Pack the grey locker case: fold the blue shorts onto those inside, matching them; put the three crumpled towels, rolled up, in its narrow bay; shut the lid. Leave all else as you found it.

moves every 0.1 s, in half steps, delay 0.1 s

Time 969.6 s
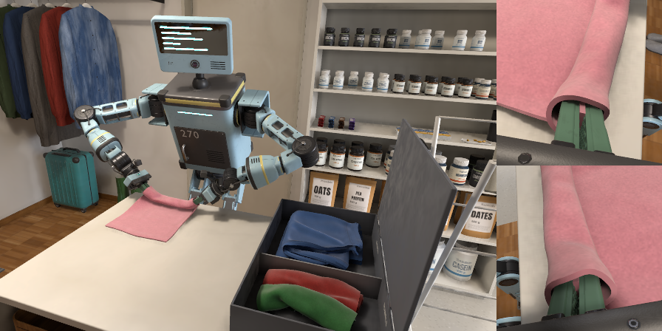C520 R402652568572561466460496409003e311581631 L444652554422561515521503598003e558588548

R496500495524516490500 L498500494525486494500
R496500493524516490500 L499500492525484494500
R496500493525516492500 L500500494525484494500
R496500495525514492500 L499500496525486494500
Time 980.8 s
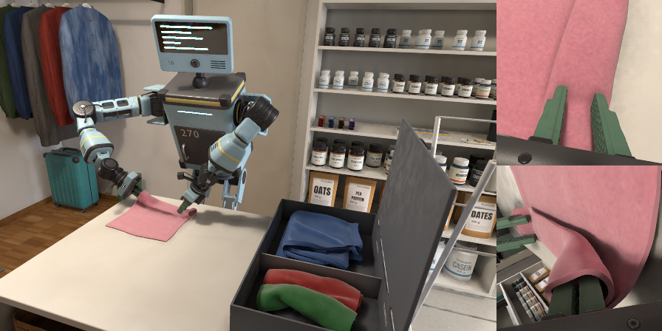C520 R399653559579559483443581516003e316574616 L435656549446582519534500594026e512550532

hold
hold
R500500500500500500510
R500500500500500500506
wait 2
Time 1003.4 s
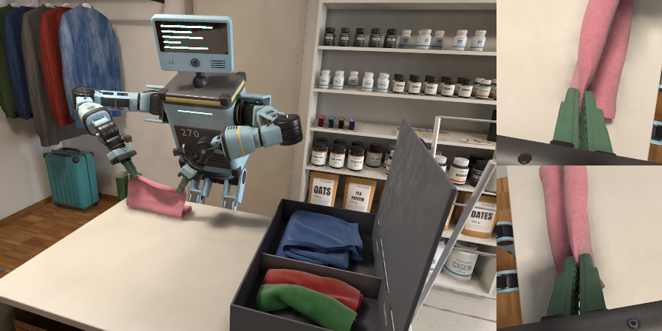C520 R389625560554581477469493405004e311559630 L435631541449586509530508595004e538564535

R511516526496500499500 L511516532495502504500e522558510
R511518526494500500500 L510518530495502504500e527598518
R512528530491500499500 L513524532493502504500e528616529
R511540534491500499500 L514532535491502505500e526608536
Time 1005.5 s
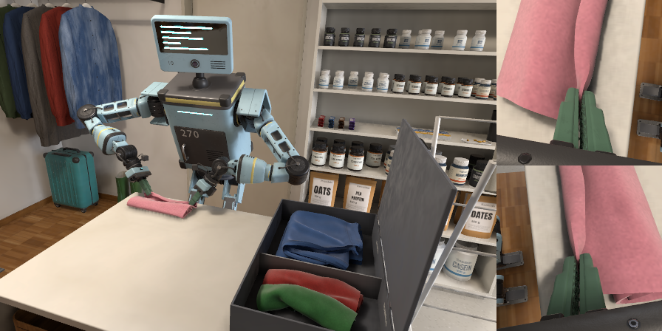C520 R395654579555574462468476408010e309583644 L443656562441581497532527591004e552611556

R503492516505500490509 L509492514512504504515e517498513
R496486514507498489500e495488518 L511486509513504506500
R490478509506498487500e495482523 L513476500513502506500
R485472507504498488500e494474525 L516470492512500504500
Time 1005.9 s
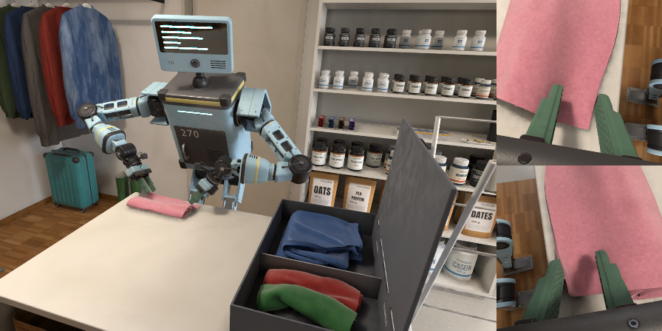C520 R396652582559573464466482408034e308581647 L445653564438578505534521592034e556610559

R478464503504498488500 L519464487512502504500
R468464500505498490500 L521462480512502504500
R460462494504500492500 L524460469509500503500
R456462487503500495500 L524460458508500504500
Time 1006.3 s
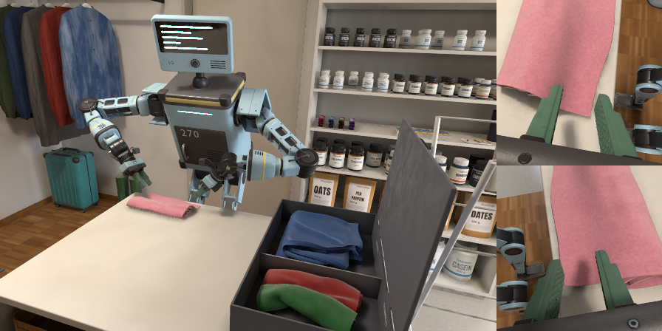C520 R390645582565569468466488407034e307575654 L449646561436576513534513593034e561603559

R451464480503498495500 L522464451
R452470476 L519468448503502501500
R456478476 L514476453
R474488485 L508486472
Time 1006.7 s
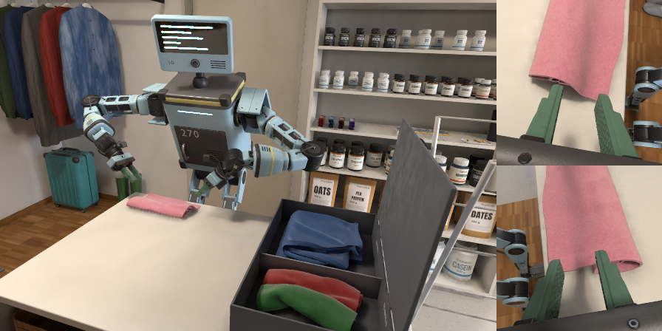C520 R380637578568567469466491406034e307572659 L454638551435574516534510593034e565596558

L503496491
R500500500
hold
R499500498498500501500 L499500498499500503500
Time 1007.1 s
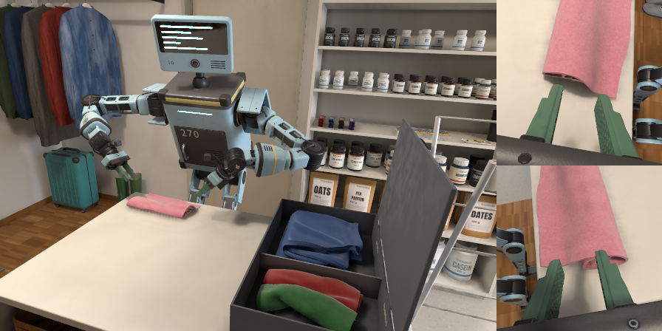C520 R377635577568567469466491406034e307572660 L455636547435574516534510593034e565595558

R501500489486496509500 L498498494487506506500
R500502481474490517500 L498496488473512509500
R503500476465486522500 L498492486468514511500
R501498472461484523500 L499490484464516512500
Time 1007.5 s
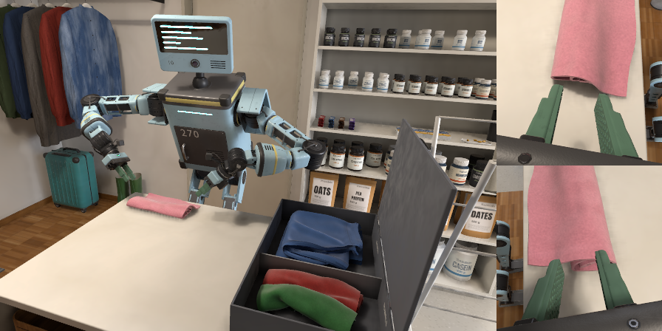C520 R377635574564568463472476407034e307572659 L454636546432572510539524589034e566594559

R503496472459484524500 L498490482462518512500
R503494472459482524500 L498490482460518513500
R505490471458480524500 L499488484458518512500e514488510
R507488470454480526500 L498486482454518509500e513486508
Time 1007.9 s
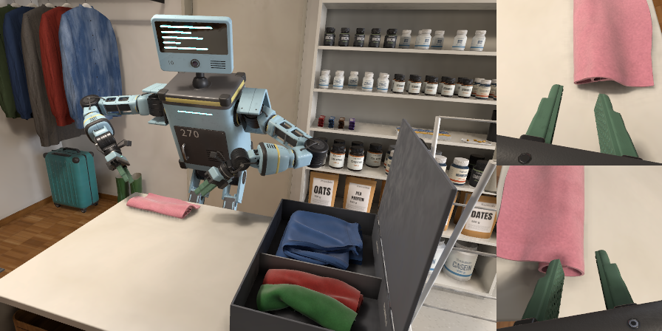C520 R377634567557566451492445417034e307573658 L454633542426567499546552572034e569593561

R510486472454478526500 L500486481454518509500
R512484471454478526500 L501486483452520507500
R515482470450476527500 L501486483447520507500
R518480471446472528500 L500482481443520506500
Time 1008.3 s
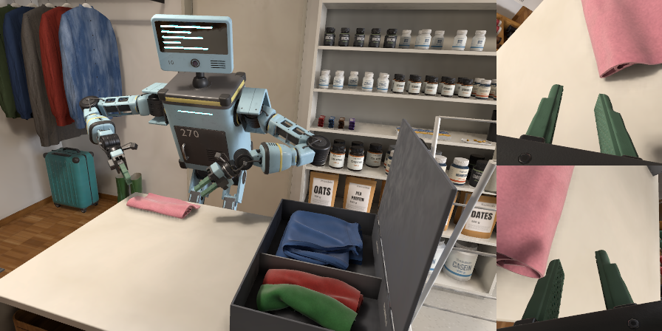C520 R380631561554557438518420443034e307574655 L454630538421560487551576540034e572591563

R521476474442470529500 L502480480441522505500
R524472475439468531500 L502478480438522504500
R529472478439468531500 L502478480435522502500
R532472481439466531500 L503476482432520499500
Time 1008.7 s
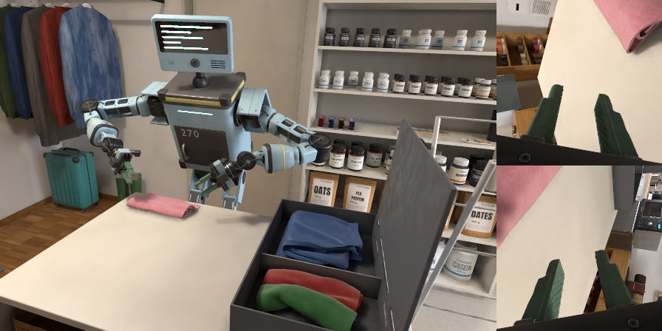C520 R385626555559540430546412489034e308578653 L454626534416548476551586493034e575590566

R535472486437464531500 L503476484430520498500
R539470491433462533500 L503474484427520497500
R546472498428458532500 L505472484420520495500
R547472501425456533500e507524470 L506470485416520494500
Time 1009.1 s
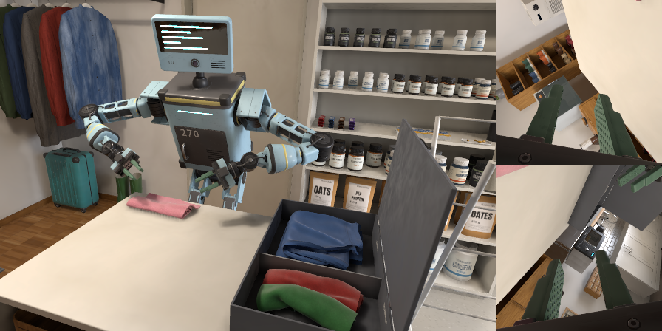C520 R393619553571520433560434545034e309583649 L455620531412533467547566442034e577589569

R547478508426454533500e508524468 L505470490417518491500
R547482514426452533500e510518461 L504468492415518490500
R547488520426452531500e510512455 L504468494413516491500
R545494523427450528507 L505470496415514490500
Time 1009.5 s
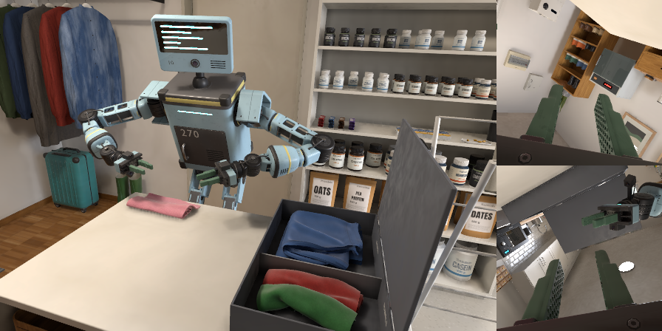C520 R404614555589508454546487588034e310588642 L456613529408515464538513408034e578592573

R542498526427448528500 L506472498415514490500
R537502528427448528513 L506470500413512491500
R532512527431448527500 L506474504413510491500
R528516527433446526506 L506474506413508491503
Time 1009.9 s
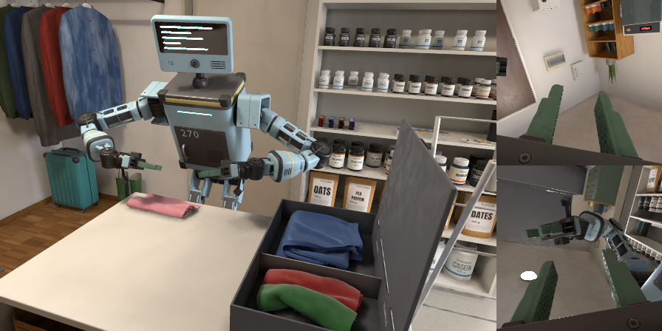C520 R413615561599511487506545589047e313589631 L458607529405500469528450418034e578601580

R521522527433444526500 L506474506413508493500
R516526524433444526506 L507476508413508493500
R513528519437444525500 L506478511416506494500e461566534
R507528515443446525506 L506480513421506496500
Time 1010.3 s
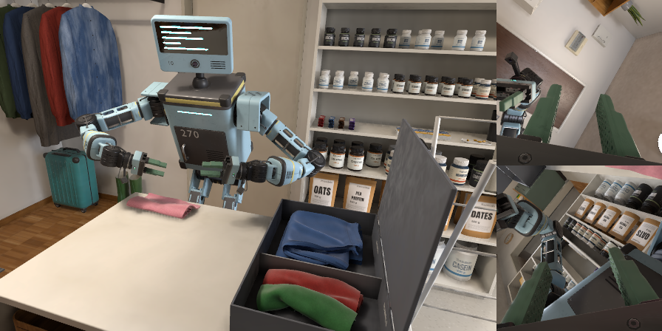C520 R417620567593532517463579549059e318588619 L459602530403488479519408465037e574614588

R501528508447450524500 L508484512425506497500
R497530505451452523505e521474455 L508486512428506498500
R496528499453452524500 L507486515428506498500
R494526496454452526505 L506488513430504500500
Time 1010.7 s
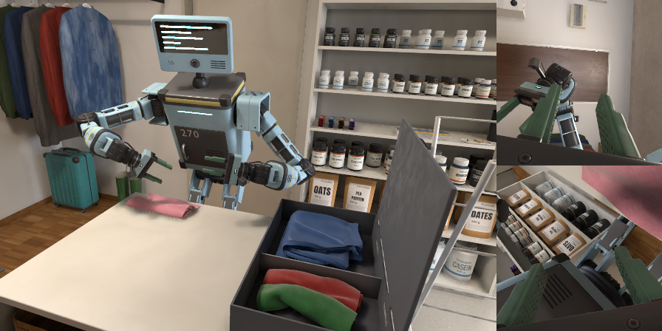C520 R418626568575558532440580496070e323584608 L461599533402481493517403520037e565626593

R491526492458454524500 L506488513435504502500
R490524489461456523504 L509490514438506504500
R491520484464460525500 L509492514442506502500
R491516484466462524504 L508494512444504504503
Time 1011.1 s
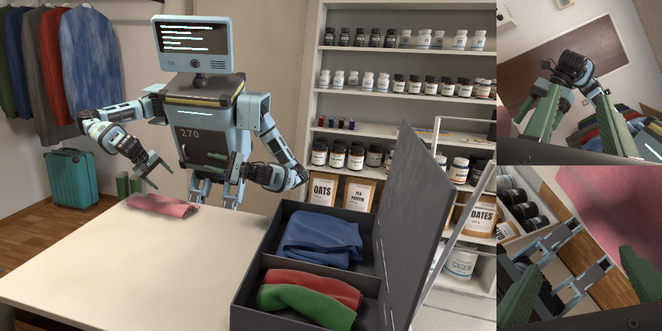C520 R416632566550580532436560451079e328579600 L463597536402480507520424562037e557632593

R490514482468464523500 L508496512447504505500
R489512480470466523504 L506496513449506504500
R489508478471468522500e524468475 L508496510451506505500
R491506478474470523503 L508496510454506507500
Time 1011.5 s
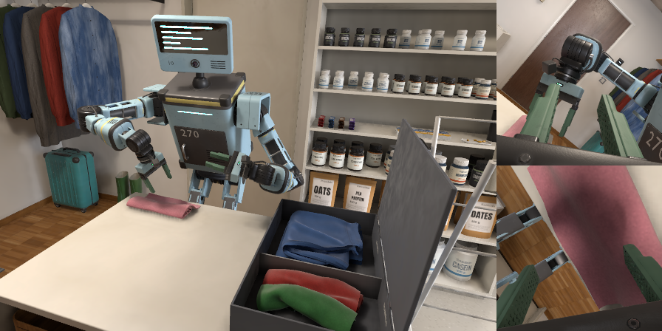C520 R413635562527594521445534423087e333573594 L464596538403481518525455586040e553635591

R492504475476472523500 L508498512456506506500
R492504475476472523504 L508498512458508506500
R492500475478474522500 L508500510460508507500
R493500479481480519500 L507500508466506507500
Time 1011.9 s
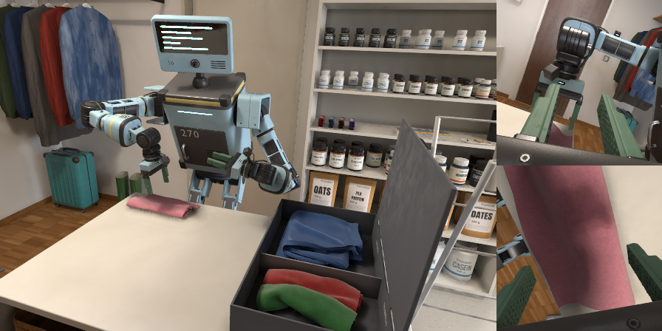C520 R411636557507599507460509409094e338567589 L466596541406485529531487594040e549636587

R496498489487488511500 L506500504480504504500
hold
R500500500
L498500501500500500500
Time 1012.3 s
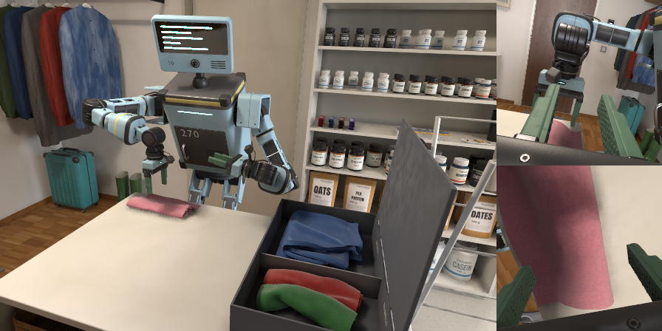C520 R411635555500600500467500406094e341564587 L467596542407486534534500594040e547636586

R500502500
R502516499
R502530499
R502538499
R502542499
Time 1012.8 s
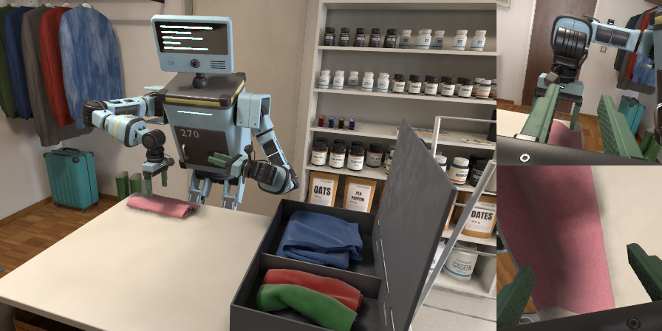C520 R411639555500600500467500406094e341566586 L467596542407486534534500594040e547636586

R502546499503498501500
R503546501503498501497e511520494
R503544501500500500500e506520498
R500544500e504522499
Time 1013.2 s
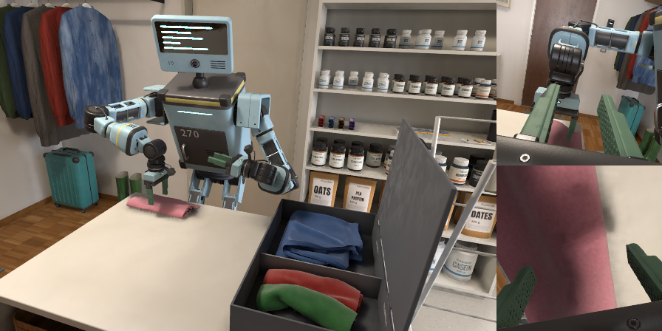C520 R411648555500600501468501405091e343572585 L467596542407486534534500594040e547636586

R498542501 L500500500
R500534500
R500518500
R500506500
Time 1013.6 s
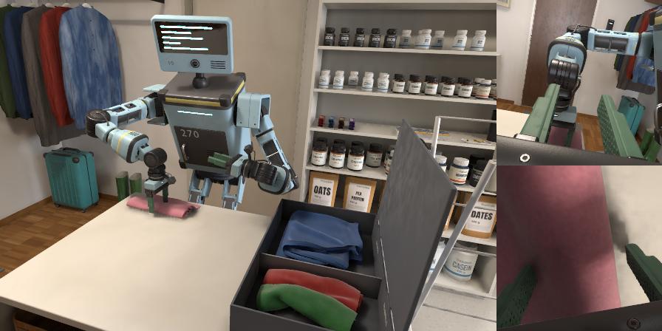C520 R411657555500600501467501406091e344576585 L467596542407486534534500594040e547636586

hold
R500500500500500500489
hold
hold
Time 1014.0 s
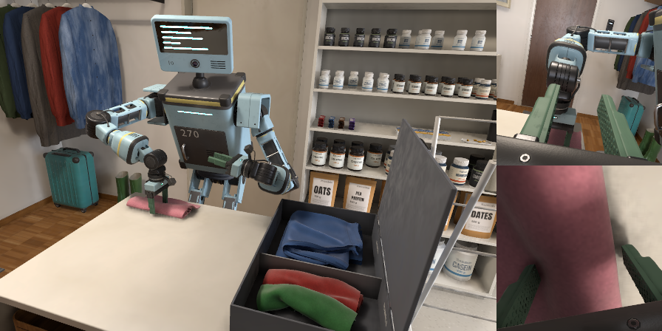C520 R411658555500600501467501406080e344577585 L467596542407486534534500594040e547636586

hold
R499500498500500500488
hold
hold
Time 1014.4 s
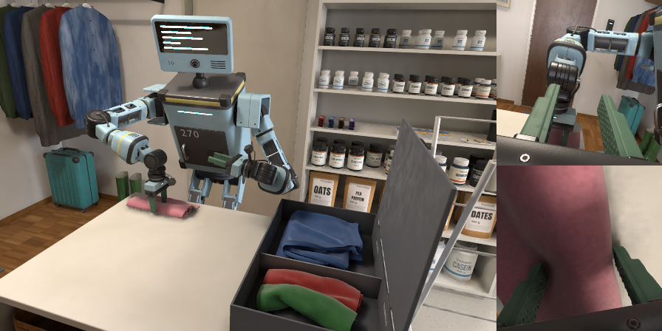C520 R411658554500600501467501406069e344577585 L467596542407486534534500594040e547636586

R500502500500500500497
hold
hold
R500500500500500500490
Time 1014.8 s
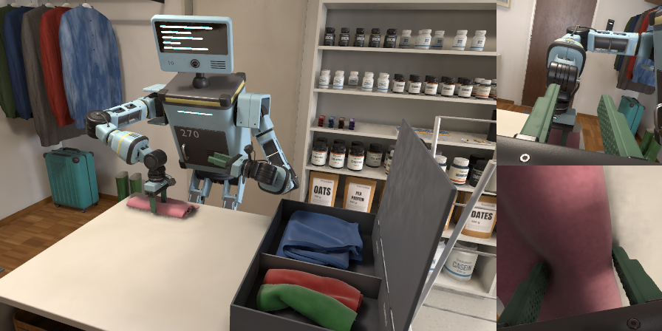C520 R411658554500600501467501406066e344577585 L467596542407486534534500594040e547636586

hold
R499500498
hold
hold
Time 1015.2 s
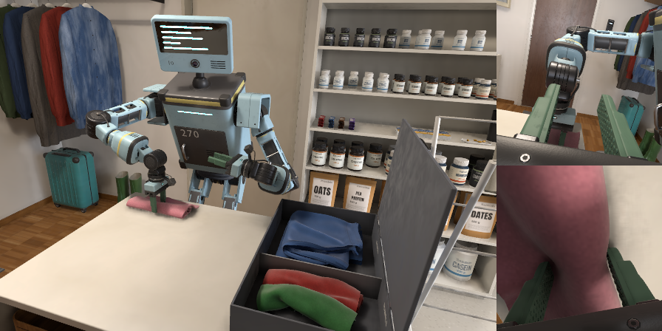C520 R411658554500600501467501406056e344577585 L467596542407486534534500594040e547636586

R500500500498500501490
R500500500498500501490
R499502498500500500497
hold
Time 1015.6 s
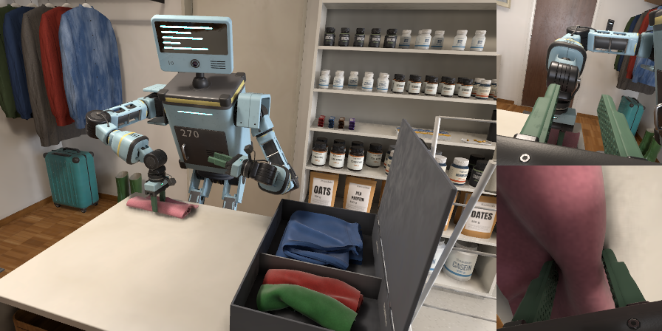C520 R411658554500600500467500406043e344577585 L467596542407486534534500594040e547636586

hold
hold
R500500500500500500490
hold
R499502498
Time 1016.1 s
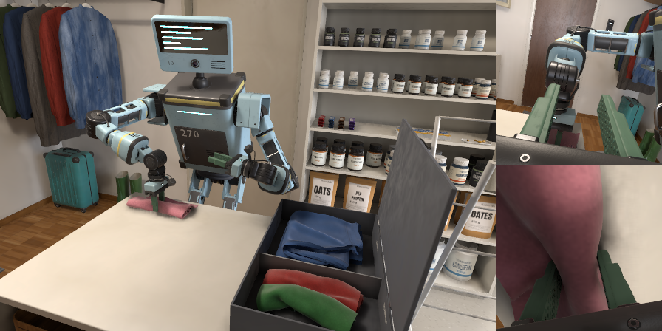C520 R411658554500600501467501406034e344577585 L467596542407486534534500594040e547636586

hold
R500502500500500500494
R499502498
R499502498500500500497
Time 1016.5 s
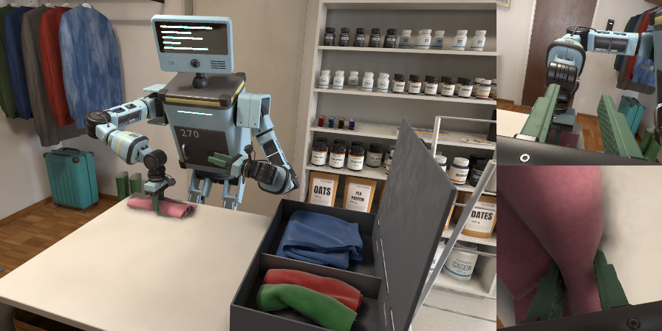C520 R411658554500600501467501406029e344577585 L467596542407486534534500594040e547636586

hold
hold
hold
hold
R500500500
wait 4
R499502498500500500496
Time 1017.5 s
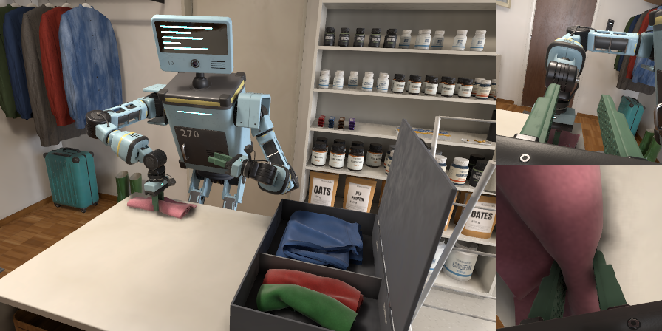C520 R411658554500600501467501406027e344577585 L467596542407486534534500594040e547636586

hold
R500502500498500501496
hold
R499502498500500500496
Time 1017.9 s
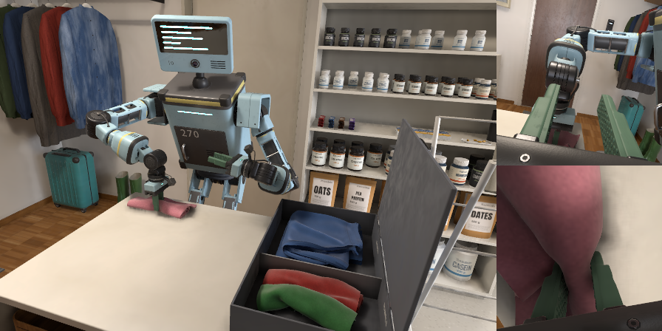C520 R411658554500600500467500406023e344577585 L467596542407486534534500594040e547636586

hold
R499502498500500500496
hold
R499500498
R499488498
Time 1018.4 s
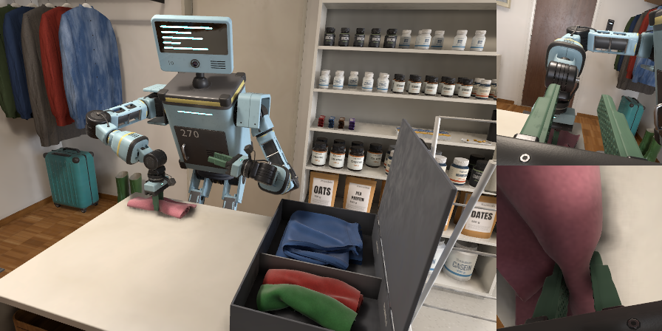C520 R411658554500600501467501406021e344577585 L467596542407486534534500594040e547636586

R499472498
R500464500497500499496
R500462500
R498462501
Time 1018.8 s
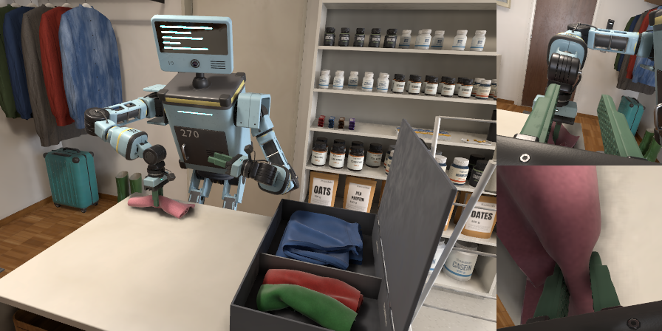C520 R411652554500600499467499406020e343574585 L467596542407486534534500594040e547636586

R497462499
R497460499500502500500
R496458499500508500500
R494456500500510500500
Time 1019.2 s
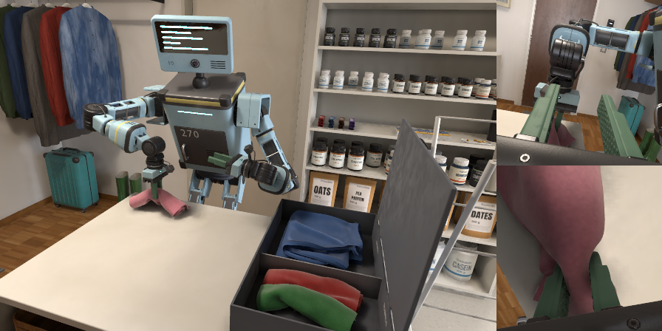C520 R410643554501600499466499406020e342570586 L467596542407486534534500594040e547636586

R491456499503512501500
R489454497502512499500
R484452497500512500500e489468510
R483454499500512500500e487468513
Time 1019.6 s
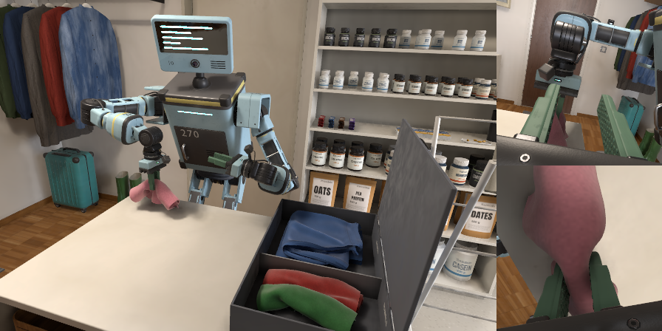C520 R408633553501600499458500409020e340565588 L467596542407486534534500594040e547636586

R480452498500514500500
R479454499500514500500
R479458499500514500500
R478458497500518500500
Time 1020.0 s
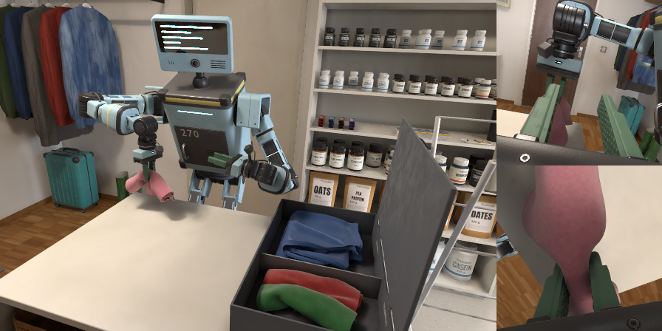C520 R404623553500600499449500414019e336558591 L467596542407486534534500594040e547636586

R477460499502522499506
R474460498500524500500
R472462499501522502500
R468466500501522502500
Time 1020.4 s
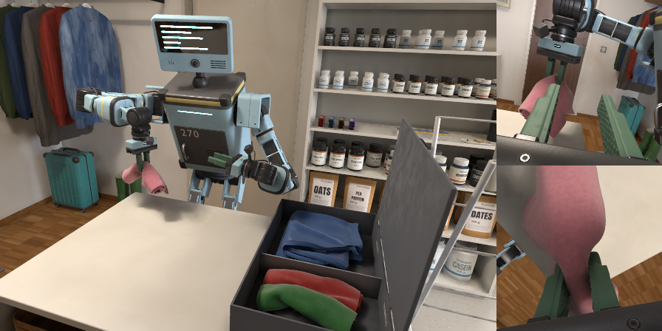C520 R398614553500600499436500423019e333554595 L467596542407486534534500594040e547636586

R468466500500524500500
R466468500500524500500
R466468499500522500500
R466472499500522500500e485480524
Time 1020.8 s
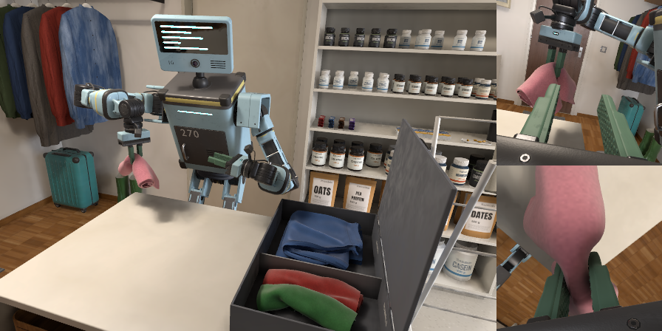C520 R391607553500600499424499435019e329551599 L467596542407486534534500594040e547636586

R464474499502520499500
R464474499500520500500
R464476499500520500500
R466478500500518500500
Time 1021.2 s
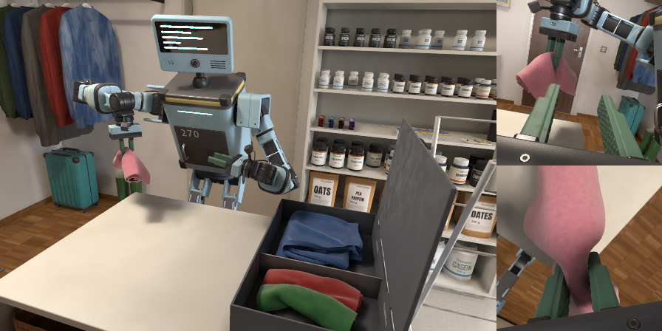C520 R384601553500600499415500447019e326548605 L467596542407486534534500594040e547636586

R464480499500518500500
R464480499500518500500
R466482500500516500500
R481490500501510502500
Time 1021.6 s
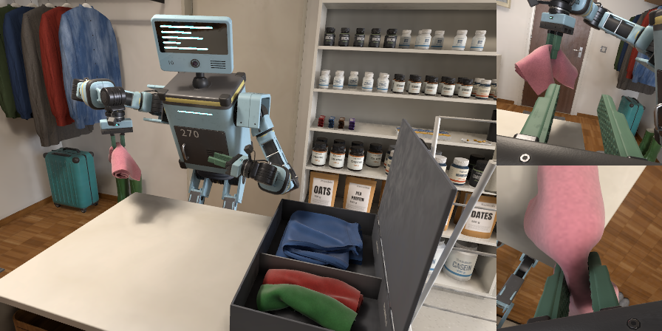C520 R376596552501600499409500458019e323546609 L467596542407486534534500594040e547636586

R494498500
hold
hold
hold
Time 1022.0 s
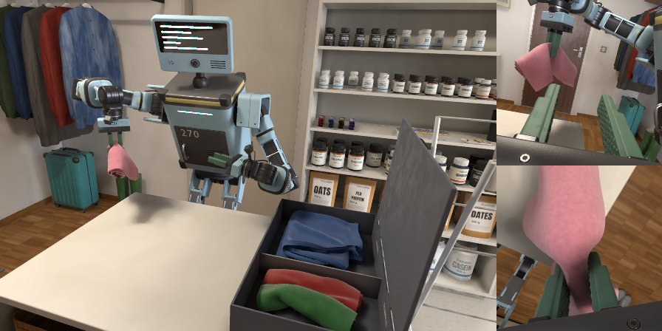C520 R374596552500600499408499461019e322546611 L467596542407486534534500594040e547636586

hold
hold
hold
hold
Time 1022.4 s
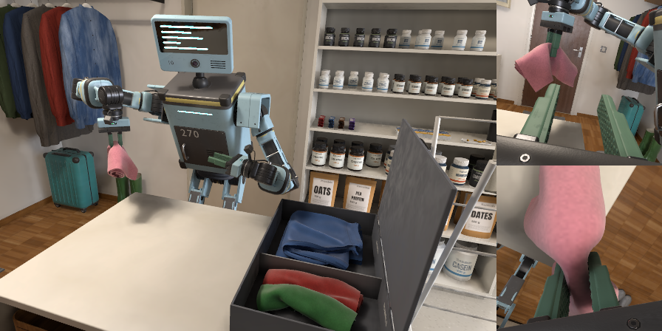C520 R374596553500600499408499460019e322546611 L467596542407486534534500594040e547636586

R500500500499502498500
hold
hold
hold
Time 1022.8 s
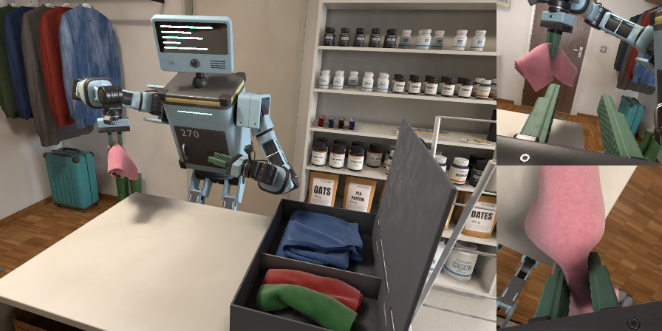C520 R374596553500600499408500461019e322546611 L467596542407486534534500594040e547636586

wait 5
B501501503
B502502509
B503503517
B504505524
B506507531
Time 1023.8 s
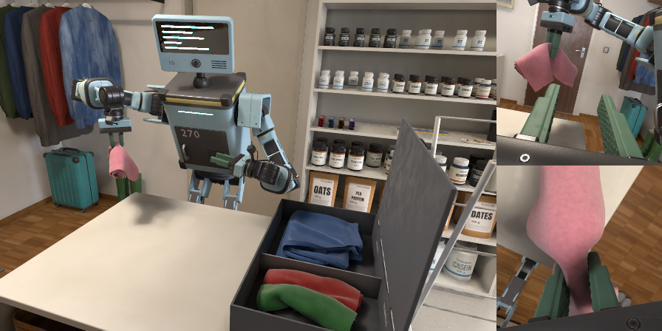C520 R377596549501600499409500458019e323546606 L470596541406486531531500595040e549636587

B507508538
B508509543
B510511549
R500498500500498500500 B511512555
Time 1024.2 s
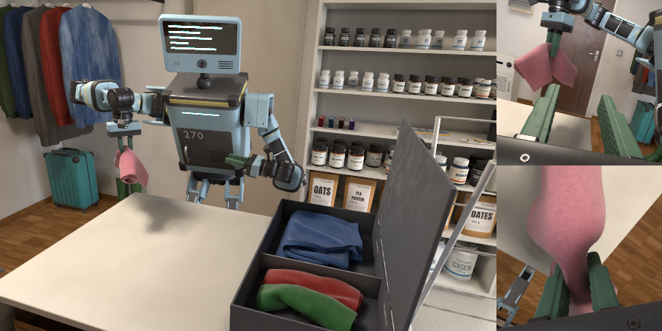C520 R391596538501600499414500449019e331546588 L484596540403486520521500598040e558636595

B511513561
B512514565
R501500502 B513515570
B513516574
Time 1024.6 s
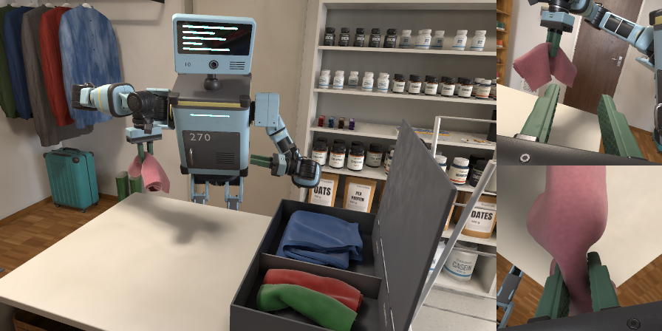C520 R415596521501600499425500434019e347546560 L507596540401486502502500600040e569636608

B513517576
B514518579
B515518582
B515518581
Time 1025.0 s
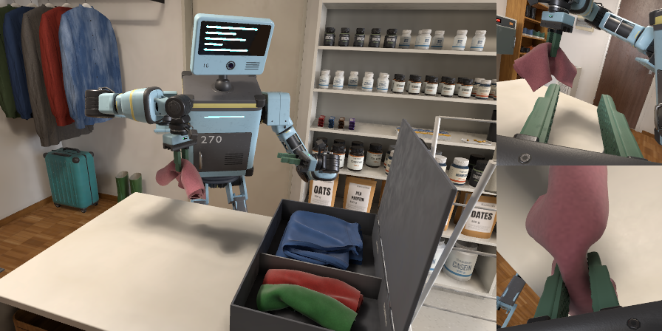C520 R451596508501600500442500418019e376546530 L536595548403486479479500598040e580636628

B515518582
B515518584
B515518583
B515518581
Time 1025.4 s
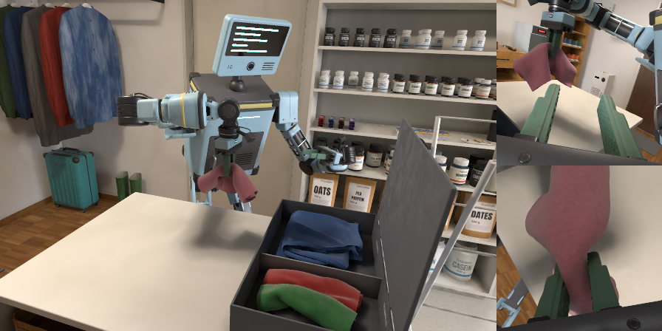C520 R492596503501600500465500406019e414546505 L564596563412486456455500589040e587636652

B514518579
B513517576
B513516574
B513515570
